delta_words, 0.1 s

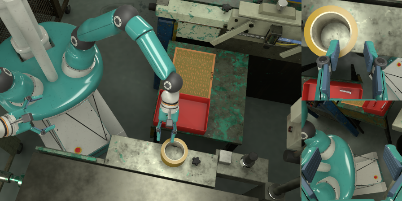R -328 974 419, 63 54 56, 38 42 -82, 96. L 84 1145 390, -7 80 -59, -99 1 12, 40. Camera 2180, 2 90 43, 100 -2 0

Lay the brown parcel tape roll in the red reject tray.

R right 0 L left 2 down 24 near 18 tipaway 0
